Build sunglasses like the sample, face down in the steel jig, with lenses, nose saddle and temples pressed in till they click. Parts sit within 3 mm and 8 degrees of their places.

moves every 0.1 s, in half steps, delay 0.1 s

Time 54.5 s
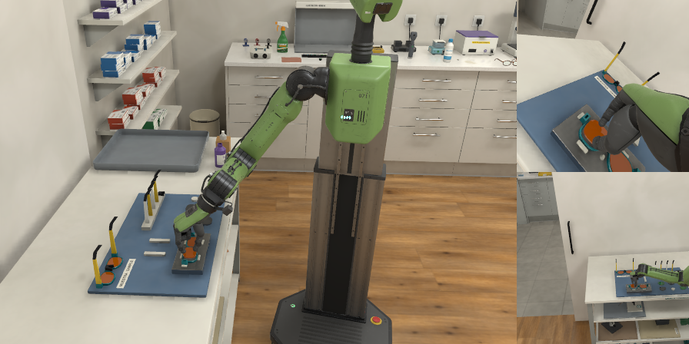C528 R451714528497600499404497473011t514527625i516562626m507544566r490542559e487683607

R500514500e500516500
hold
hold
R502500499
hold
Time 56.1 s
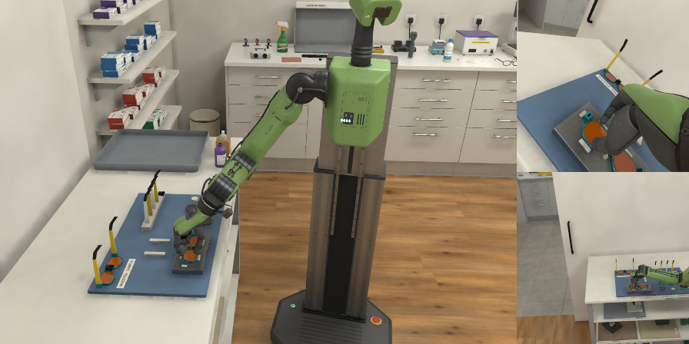C528 R451716528497600499404497473015t515525625i515568625m507543573r490540566e487685607

hold
R500496500
R500490500
R500482500501500502500
R498480501t500504500i500496500
R487484505498498507500t500505499i500496499
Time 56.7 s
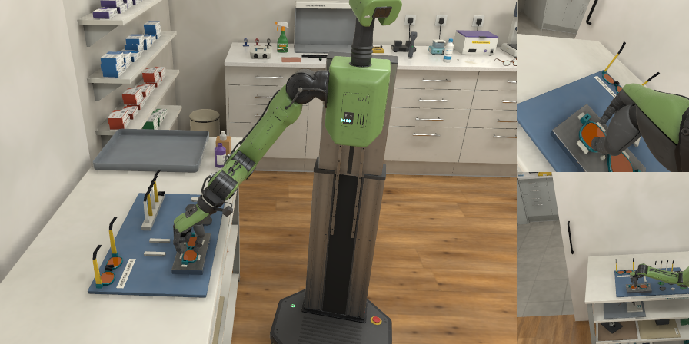C528 R451714528496600499404496473015t515525625i515568625m507543574r490540566e486685607

R471490508494494513500t500503500i500497500
R455494515489490518500t500503499i500497499
R445492519486486522500t500506499i501494499m499500498r500501498
R439496525487480523500t500501500i500499500m499500500r500501500
R433502533491476524500t500503499i500497499m500500499r500500499
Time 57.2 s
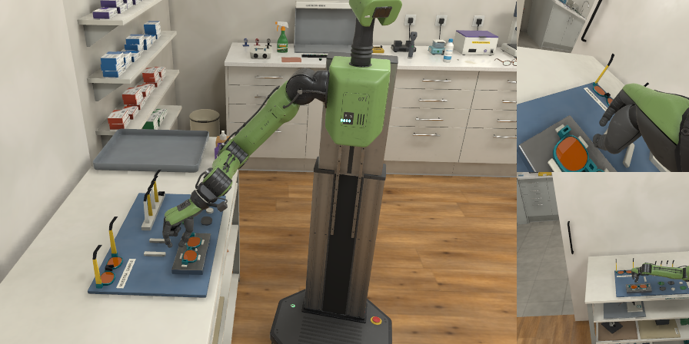C528 R439711531482598490408480466005t515532624i516562624m506543573r490540565e480680616

R430504536493472522500t500497501i500503501m500500501r500500501
R429500535496470518500t500497501i500502501m500500501
R431498532499468515500r500500501
R428494531501466510500
R428492531504466507500
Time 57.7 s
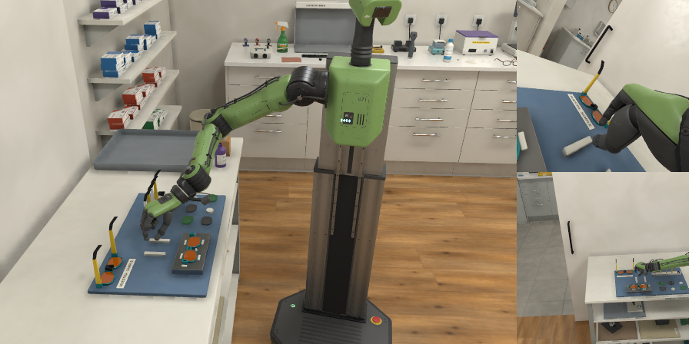C528 R420712540469593480426463444009t515530625i516564626m506543574r490541566e465658634

R429490528508468504500
R431486528511468501500
R434484531512470498500
R438492542513472495500
R445502557514476491500
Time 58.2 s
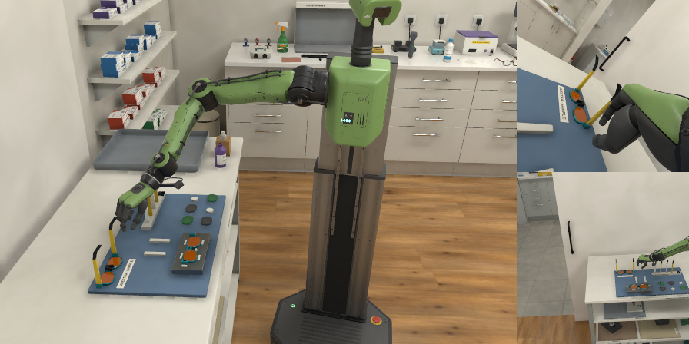C528 R401708548474594479447468422009t515529625i516564626m506543574r490540566e455631632

R456510574514478487500
R466516587514480485500
R480520596514480485500
R492520600512482485500
R501518601510484486500
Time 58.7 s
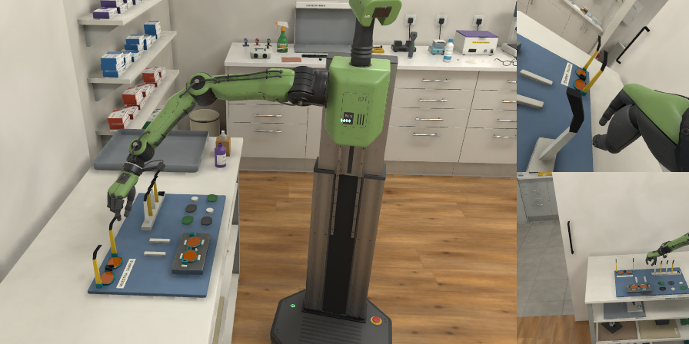C528 R392712571489599488461485409009t515529625i516564626m506543574r490540566e454626630

R505514602510484486500
R509510602508484487500
R513508601508482487500
R517504600507484489500
R519502599508486491500
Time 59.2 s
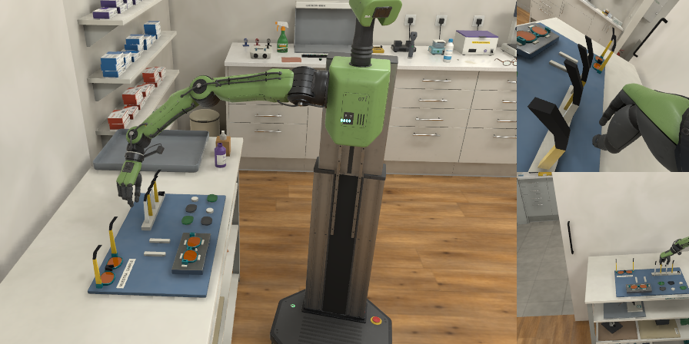C528 R394716599503600495475496403009t515529625i516564626m506543574r490540566e455629635

R526500597506486492500
R535502592503484490500
R544502561498482488500
R553502531495480485500
R546502512494482487500
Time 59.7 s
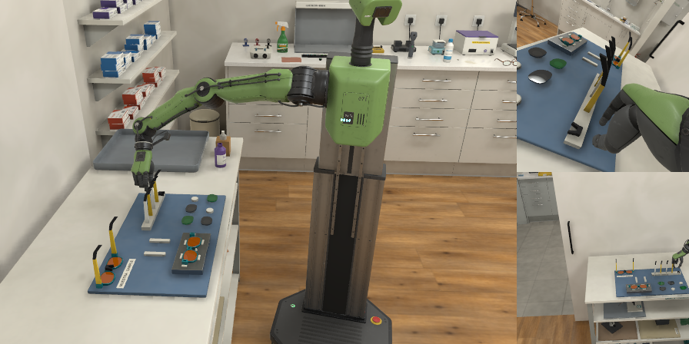C528 R404716621512599497489498401009t515529625i516564626m506543574r490540566e458633642

R535500503495488491500
R519498500498494494500
hold
hold
hold
hold
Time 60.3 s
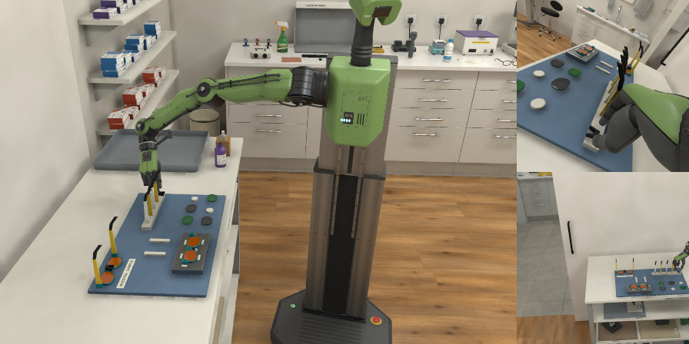C528 R410716622518598496497496400009t515529625i516564626m506543574r490540566e459634643

R502508499501500502500
R504518501499500504500
R503520501499502504500
R502516499501502504500
hold
R500502500
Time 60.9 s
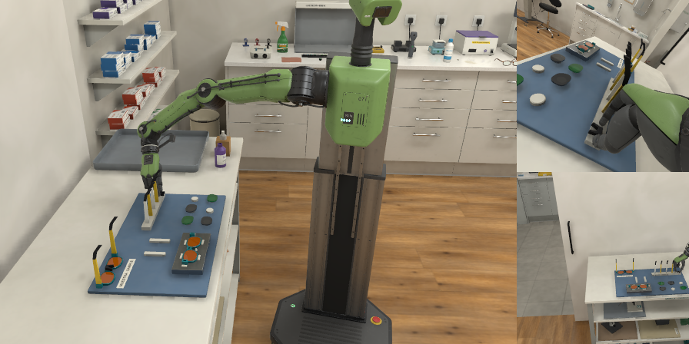C528 R410720622515599496496496400009t515529625i516564626m506543574r490540566e460634644

R500502500
Rt500506500i500494500
hold
Ri500494500
Rt500502499i500498499
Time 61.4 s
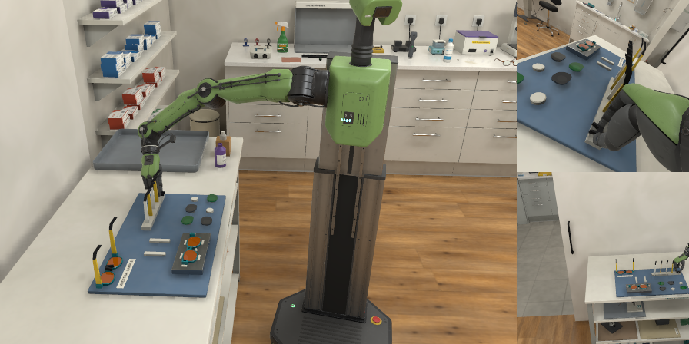C528 R410720622515599496496497400004t515533625i515560626m506543574r490540566e460634644

Rt500506498i501494498
Rt501510497i502490497m500500497r500500497
Rt501513496i502488496
Rm500500497r500500497
Rm500500497r500500497
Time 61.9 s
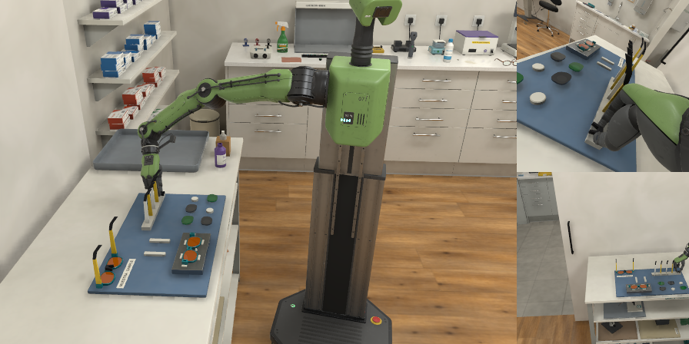C528 R410720622515599496496497400002t516534624i516559626m506543572r490541563e460634644

Rm500500497
Rm500500497r500500497
hold
Rm500500497r500501497
R500498500
R500494500499498498500
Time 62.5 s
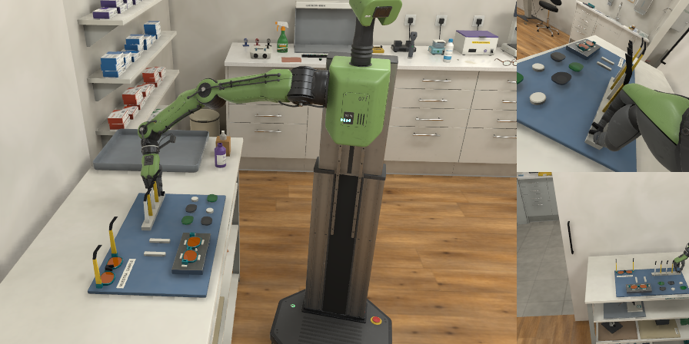C528 R410720622515599496496497400002t515534624i516559625m506544568r490541559e460634644

R500486500499498496500t501510497i502490497m500500497r500501498
R498480501498500494500t500506498i501494498
R491474499501502496500t500505499i501495499m500501499r500501500
R478468497504504499500m500500501r500500502
R463456491506508500500m500500502
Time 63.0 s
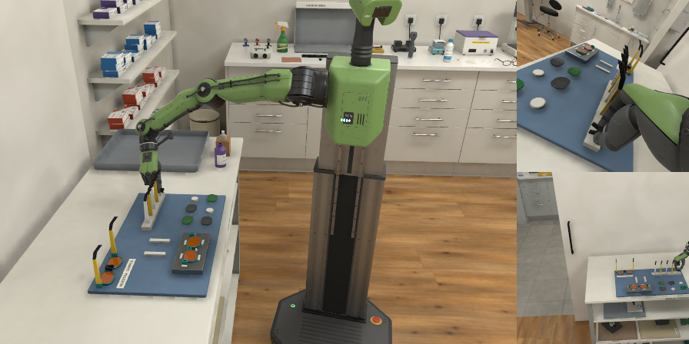C528 R410716622518598496496496400003t515533624i516559626m506544564r490542556e459634643

R454440482508512499500i500494498m500500502
R456432462507510496500
R469430439502506493500
R482434422499502492500
R496440413497498491500
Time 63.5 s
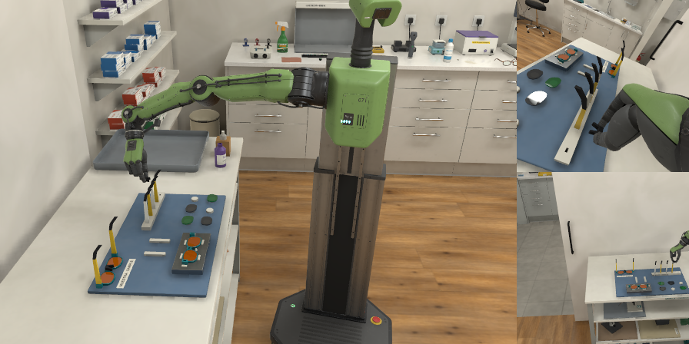C528 R399701614521598499488501401003t515533625i516559626m506544566r490542558e455628634

R509448408496496489500
R515454406496496489500
R520458404498496488500
R524466403498496488500
R532476401498496488500
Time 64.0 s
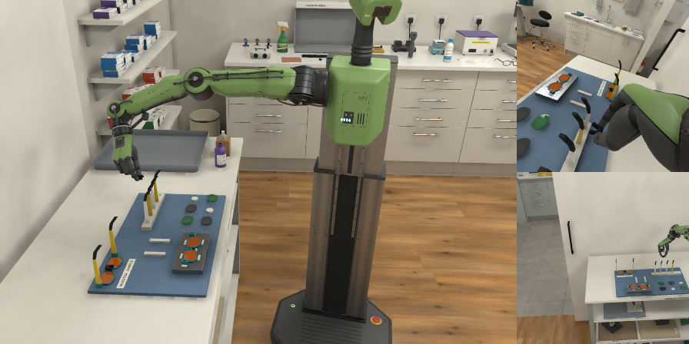C528 R401687589531595498491500400003t515533625i516559626m506544566r490542558e452619623

R541490402499496490500
R549508407499496492500t501507498r500499501
R556528417
R562542426499498498500t501508498i501493498
R563548432499498503500i501491497m500500499r500501499
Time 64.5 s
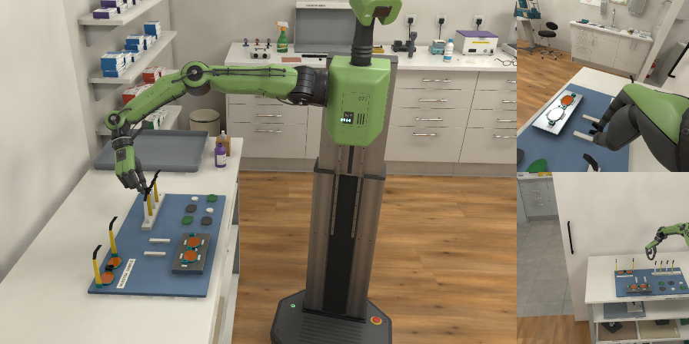C528 R413686564539592499495501400003t515534624i516559626m506544566r490541559e451612616

R567552435498500507500t501509497i501490497m500500498r500501498
R571552436498500511500t502511497i502489496
R574548439496500514500t502512496i502488496m500501498r500501498
R576544445498500518500
R575538453496502520500t501512496
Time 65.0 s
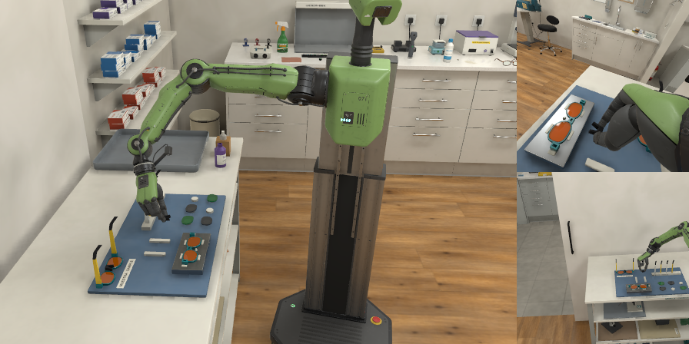C528 R432700546532595498496500400003t516534624i516559625m507545564r490542557e451610613

R570530464496502520500m500500499r500500499
R559520476498502518500
R544512485498500513500t501510497i502490497
R527506491499500509500t500506498i501494498
Rt500505499i501495499m500499502r500499501
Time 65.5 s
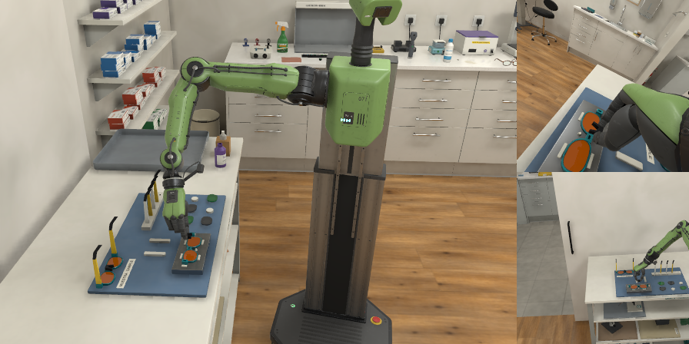C528 R448707537516599497496497400003t516534624i516559626m507545563r490543556e452608610

R502502499r500499502
Rm500499503r500499503
Ri500494498
R500502500
R500514500e500516500
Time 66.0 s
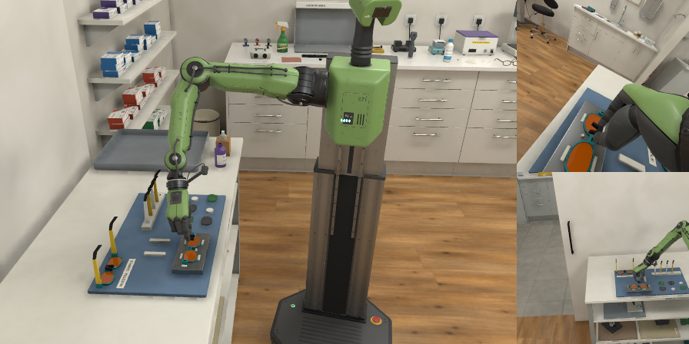C528 R449708537515599496495497400003t516533625i516560626m507544566r490542558e452608610

R500528500e500528500
R500530500e500530500
R499520498e500520500
hold
hold
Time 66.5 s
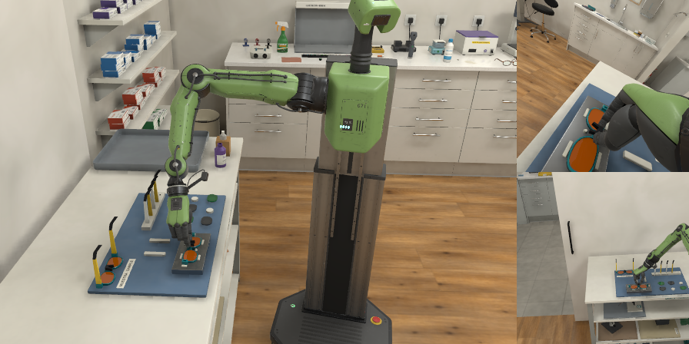C528 R449714537515599496495497400003t516533625i516559626m507544566r490542559e452614610

hold
hold
R501500502
hold
hold
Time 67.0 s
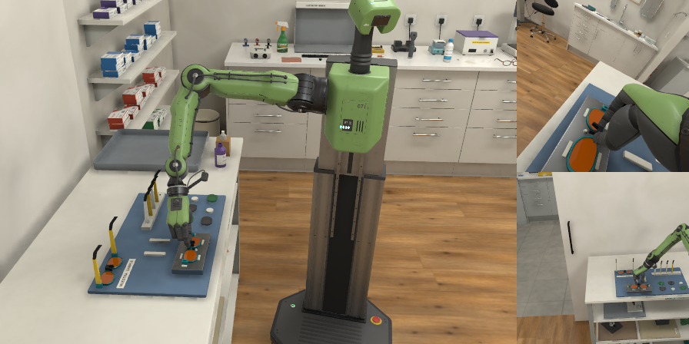C528 R449714537515599496495497400003t516533625i516559626m507544566r490542559e452613610

R500500500501498502500
hold
hold
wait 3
R501500497
R501500497501500502500
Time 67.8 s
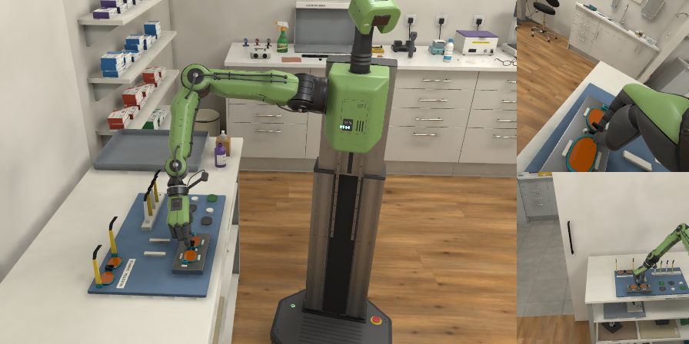C528 R449714537514599497496497400003t516533625i516559626m507544566r490542559e452613610

hold
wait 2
R500502500
R500508500e500510500
R500514500e501516502
R500512500e501514502
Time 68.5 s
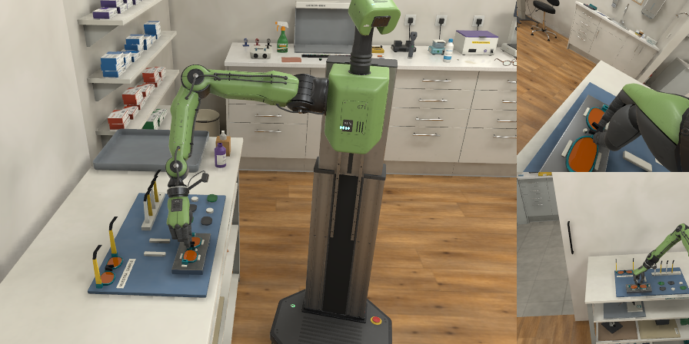C528 R449715536513599497496497400003t516533625i516559626m507544566r490542559e452614609

hold
hold
hold
hold
Rt500504499i500496499
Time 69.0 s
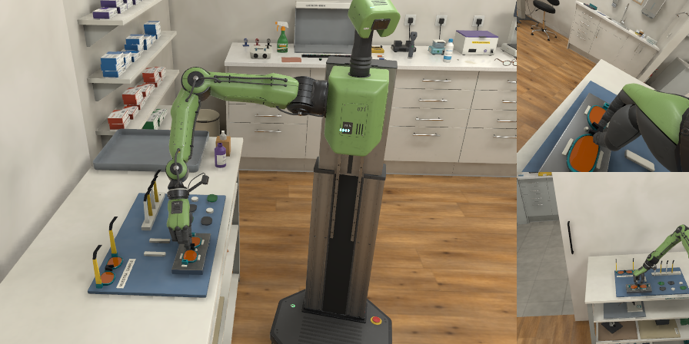C528 R449716536513599497496497400003t515533625i516559626m507544566r490542559e452615610

Rt500501500i500499500
Rt500499500i500501500
Rt500498500i500502500
Rt500497500i500502500
hold
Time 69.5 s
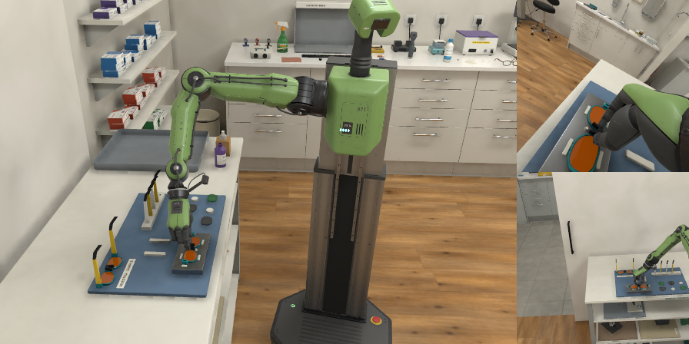C528 R449716536513599497496497400005t515532625i516561626m507544566r490542559e452615610

Rt500499500i499502500m500500502r500500501
Rm500499503r500499504
Rt500501500m500498504r500499505
Rm500499504r500499505
hold
Rm500500502r500500502
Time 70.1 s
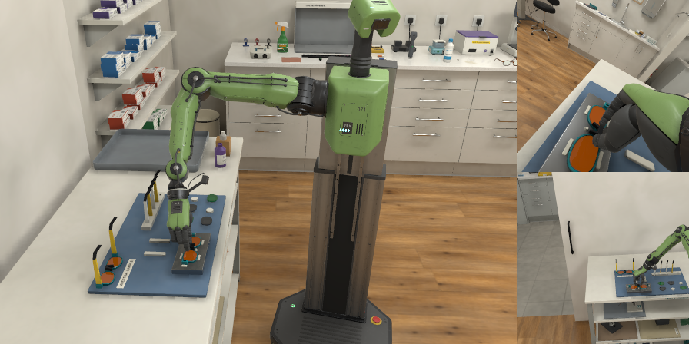C528 R449716536513599497496497400007t515530625i515563626m507542570r490541564e452615610

Rm500500502r500500501
R500498500499500498500
R500490500499498490500m499501502
R497478499498496482500
R496472499497496478500
R496472499497496480500
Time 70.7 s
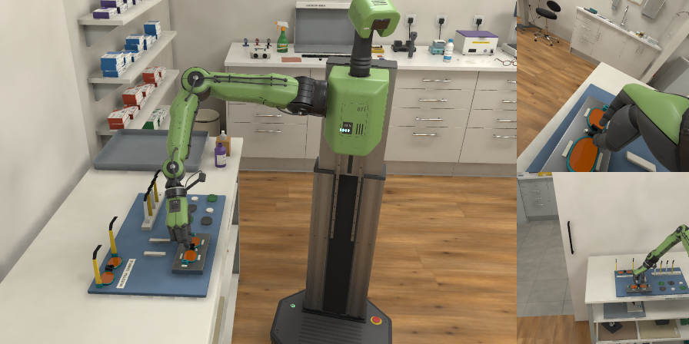C528 R449714536520598496497497400007t515531625i515563626m506543574r490541566e452616610

R499478496499494492500
R503484490501488502500
R506484485499484509500
R506480481498480513500
R507476478499476515500
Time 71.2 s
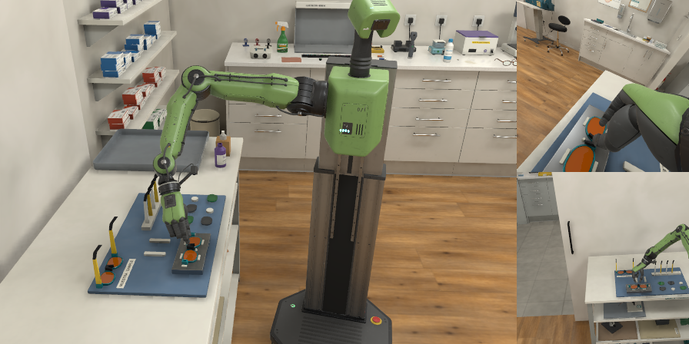C528 R449708534526597497506495400007t515531625i515563626m506543574r490541566e452614609

R507476478499474515500
R506478481498476513500
R507482483498480511500
R504486488497486510500
R503490490498490507500
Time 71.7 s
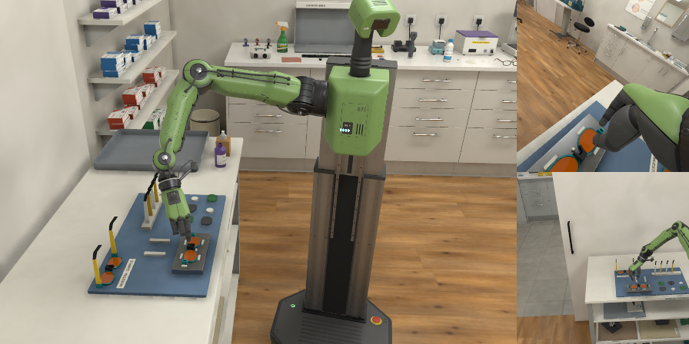C528 R450702529513599500528496404007t515531625i515563626m506543574r490541566e454607601

R503494495
R502498499500498500500
hold
hold
hold
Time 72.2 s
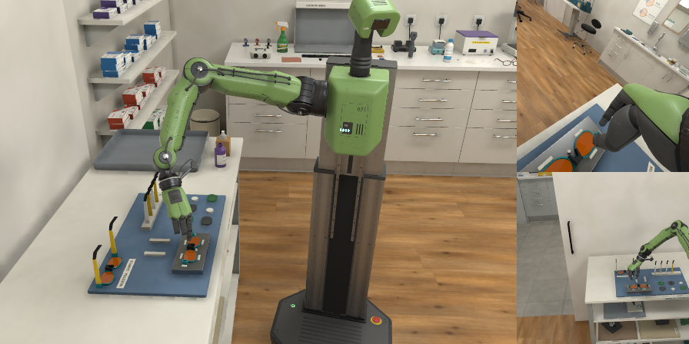C528 R451701528510599500533496406007t515531625i515563626m506543574r490541566e454606600

Rt517507499i500509501m500498506r500499502
Rt540524490i501543496m499514535r499500519
Rt549542475i505566483m497560551r496529550
Rt533554461i508560477m498603524r493582545
Rt504552458i508539475m500592497r493601513
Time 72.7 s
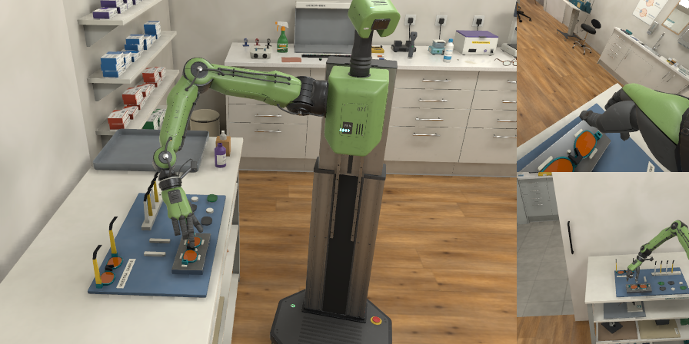C528 R451701528510599500532496405020t562559611i517615619m504574622r488550603e454606600

Rt491535470i508518484r496578482
Rt494514487i504508493
Rt495501501i498489510m500493505r500506494
Rt495485511i491458527m499454518r501474516
Rt486471513i492426527m500410499r504422514
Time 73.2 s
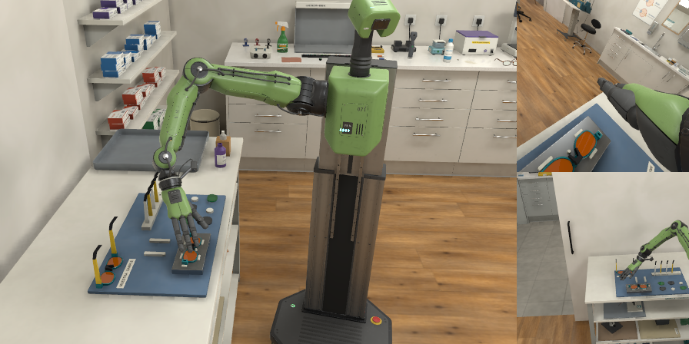C528 R451701528510599500532496406024t560600578i524635606m504642612r483642600e454606600

Rt476459507i495423514m502410462r507402477
Rt470457495i499448501m502444453r506428450
Rt477470495i502471495r504471457
Rt487484495i501491498r501496483
Ri500497499m500499494r500500494
